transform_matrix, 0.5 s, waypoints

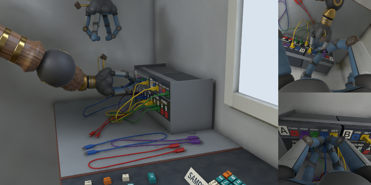R 806 191 950, 100 0 -8, -5 -76 -65, 1, tips 0 -10 179, 10 0 178, 1 10 179, -11 0 179. L 675 207 1140, 0 0 -100, -92 39 0, 21, tips 0 21 162, 146 0 158, 0 -20 163, -146 0 157. Base. Camera 460 -1056 1209, 27 93 -23, 96 -29 -3
right matrix: 0.058 -0.055 0.997 0.806 -0.653 -0.757 -0.004 0.191 0.755 -0.651 -0.080 0.950; gripper: 0.001; thumb: 0.000 -0.010 0.179; index: 0.010 0.000 0.178; middle: 0.001 0.010 0.179; ring: -0.011 0.000 0.179
left matrix: -0.391 -0.920 0.003 0.675 -0.920 0.391 -0.001 0.207 0.000 -0.003 -1.000 1.140; gripper: 0.021; thumb: 0.000 0.021 0.162; index: 0.146 0.000 0.158; middle: 0.000 -0.020 0.163; ring: -0.146 0.000 0.157
base: 0.000 0.000 0.000

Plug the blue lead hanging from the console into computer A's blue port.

right matrix: 0.056 -0.054 0.997 0.816 -0.639 -0.769 -0.006 0.190 0.767 -0.636 -0.078 0.952; gripper: 0.000; thumb: 0.000 0.009 0.166; index: -0.018 0.000 0.159; middle: 0.000 -0.021 0.158; ring: 0.017 0.000 0.159
left matrix: -0.391 -0.920 0.002 0.675 -0.920 0.391 -0.001 0.207 0.000 -0.003 -1.000 1.139; index: 0.147 0.000 0.157; ring: -0.146 0.000 0.158
